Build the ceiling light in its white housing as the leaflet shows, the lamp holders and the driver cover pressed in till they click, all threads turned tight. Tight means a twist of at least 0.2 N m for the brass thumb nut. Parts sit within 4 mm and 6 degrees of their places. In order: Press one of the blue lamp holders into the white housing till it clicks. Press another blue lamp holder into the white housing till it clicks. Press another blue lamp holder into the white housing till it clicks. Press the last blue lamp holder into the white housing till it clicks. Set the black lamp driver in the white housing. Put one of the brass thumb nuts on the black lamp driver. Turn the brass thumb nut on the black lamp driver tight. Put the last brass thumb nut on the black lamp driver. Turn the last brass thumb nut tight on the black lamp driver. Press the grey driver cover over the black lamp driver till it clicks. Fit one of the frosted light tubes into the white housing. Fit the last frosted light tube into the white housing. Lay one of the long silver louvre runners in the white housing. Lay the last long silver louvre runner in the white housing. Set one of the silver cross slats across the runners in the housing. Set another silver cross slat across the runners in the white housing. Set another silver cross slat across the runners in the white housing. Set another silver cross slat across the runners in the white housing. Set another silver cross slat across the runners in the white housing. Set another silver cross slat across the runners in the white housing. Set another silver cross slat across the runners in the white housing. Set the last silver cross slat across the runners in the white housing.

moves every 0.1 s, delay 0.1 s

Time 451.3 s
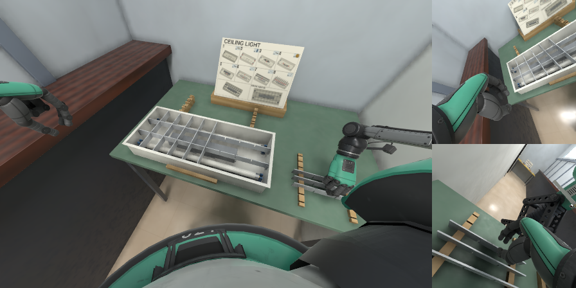C553 R610636300497600493469492405015t515531624i524561625m506562625r490540566l479539560e624539265 L404563310500600500486500401018t515470624i524437625m506436625r490460566l479460559e378559217 E488551

R500514498
R500507499
R500503500
hold
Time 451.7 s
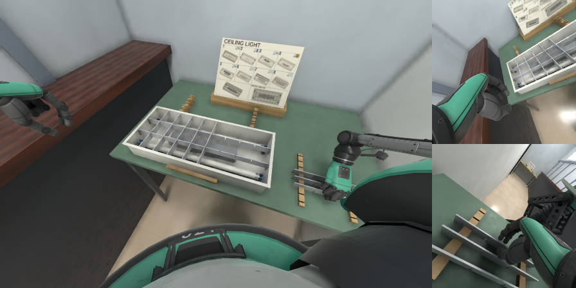C553 R611641299497600493470492405015t515531624i524561625m506562625r490540566l479539560e623542266 L404563310500600500486500401018t515470624i524437625m506436625r490460566l479460559e378559217 E488551

hold
hold
Rt500504500i500495500m500495500
hold
Rt500504500i500495500m500495500
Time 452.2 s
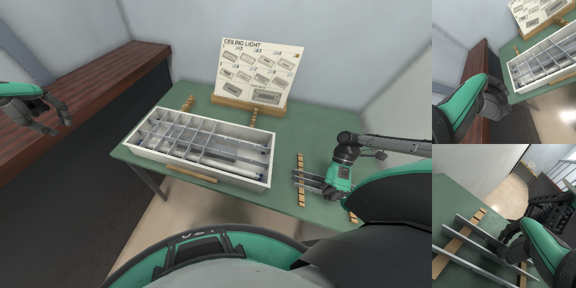C553 R611642299497600493470492405009t515534624i524558625m506558625r490540566l479539560e623542266 L404563310500600500486500401018t515470624i524437625m506436625r490460566l479460559e378559217 E488551

Rt500504500i500495500m500495500
Ri500495500m500495500
Rt500503501i500495500m500495500
Rt500501500m500499499
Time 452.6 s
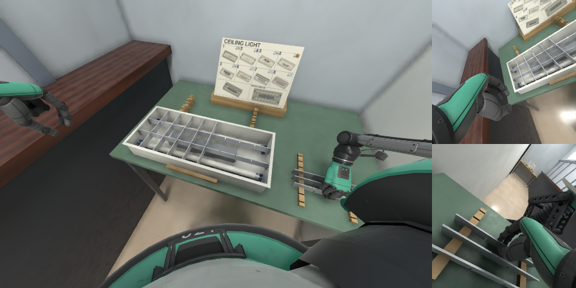C553 R611641299497600493470492405001t515537625i524553626m506553626r490540566l479539560e623542266 L404563310500600500486500401018t515470624i524437625m506436625r490460566l479460559e378559217 E488551

Rt502516494i497493497m499493496r500500498l500500499
Rt504531484i495486492m499486491r500500497l501500497
Rt506541475i494480489m498481488
R500497500t507538477i496479489r500500497l501501497
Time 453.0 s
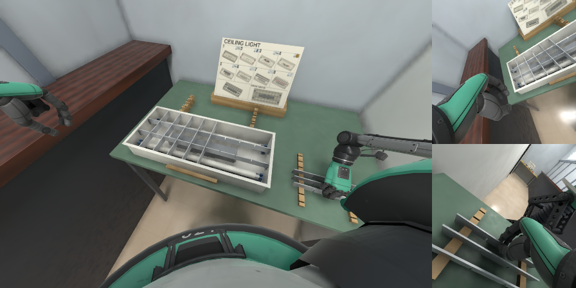C553 R611642299497600493470492405000t514540623i521552625m504552625r490540564l479539557e623542266 L404563310500600500486500401018t515470624i524437625m506436625r490460566l479460559e378559217 E488551

R499492500m501480488r500500497l501500497
R497484501500501500500r500500497l500500498
R493474504500503500500r500500497l500500498
R486464507500505500500
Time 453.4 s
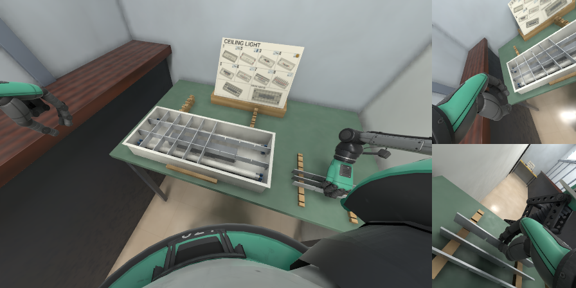C553 R609635300497600493468492406000t515541623i523552625m505552625r490540560l479539554e624538265 L404563310500600500486500401018t515470624i524437625m506436625r490460566l479460559e378559217 E488551

R479459511500508500500t506537478r500501497l500501498
R473459514500511500500
R469462516500513500500
R465469518499514500500t505537478r499501498l500501499
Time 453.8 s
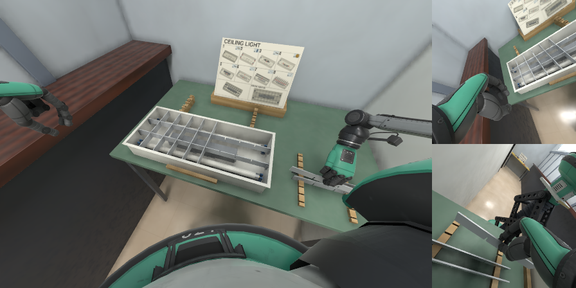C553 R599619305497600494455493411000t515541623i523552625m505552625r491541558l479540552e625532263 L404563310500600500486500401018t515470624i524437625m506436625r490460566l479460559e378559217 E488551

R459478521499516500500
R455486523500518501500
R453490524500519501500
R452493524500519500500r500501499l500501499
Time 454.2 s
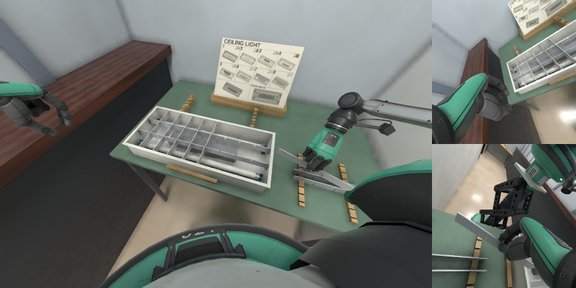C553 R581611314495600494434492425000t515541623i523552625m505552625r490542556l478541552e624537266 L404563310500600500486500401018t515470624i524437625m506436625r490460566l479460559e378559217 E488551

R451494523500519500500
R452495523501519500500e494509514
R453496522501520500500
R454496522501520500500
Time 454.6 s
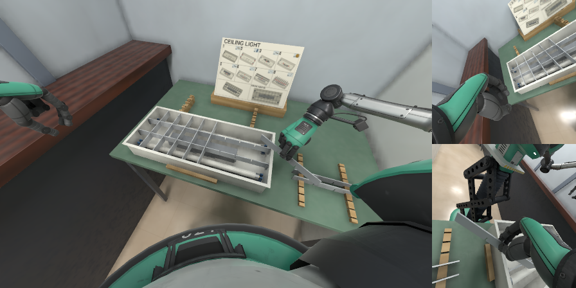C553 R560609323494600495416493446000t515541623i523552625m505552625r490543556l478542551e621542273 L404563310500600500486500401018t515470624i524437625m506436625r490460566l479460559e378559217 E488551

R454498520501519500500
R455499521501519501500
R457500520501520501500
R458501519501520500500
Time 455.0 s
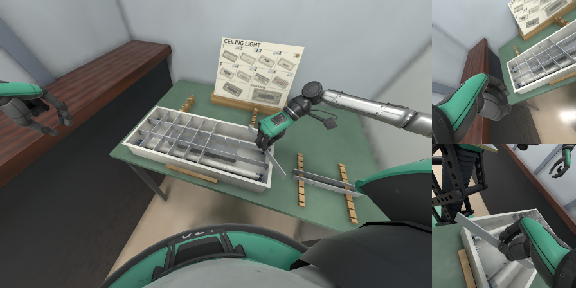C553 R542608332493600497405492471000t515541623i523552625m505552625r490543556l478542551e617547279 L404563310500600500486500401018t515470624i524437625m506436625r490460566l479460559e378559217 E488551

R459502518501520500500
R459503517501519500500
R461504517501519500500
R462504517502520500500
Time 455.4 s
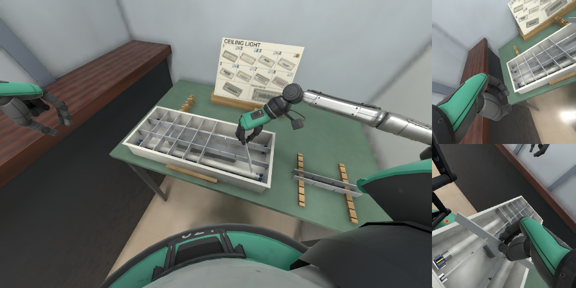C553 R525609339493600499400493499000t515541623i523552625m505552625r490543556l478542551e611552285 L404563310500600500486500401018t515470624i524437625m506436625r490460566l479460559e378559217 E488551

R463505516502520500500
R466508513501518500500
R472511511501515500500t504536478
R480512508501511500500
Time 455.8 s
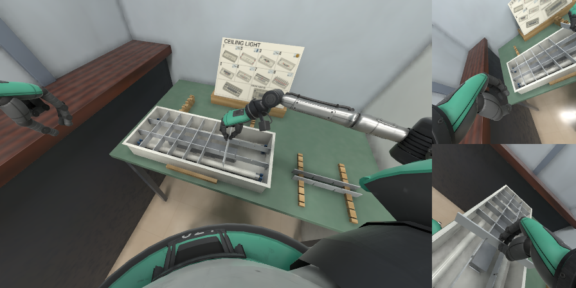C553 R511612345493600501403493524000t515541623i523552625m505552625r490543556l478542551e604557291 L404563310500600500486500401018t515470624i524437625m506436625r490460566l479460559e378559217 E488551

R490511505502506500500
R497508502501503500500
R500504500
R500501500
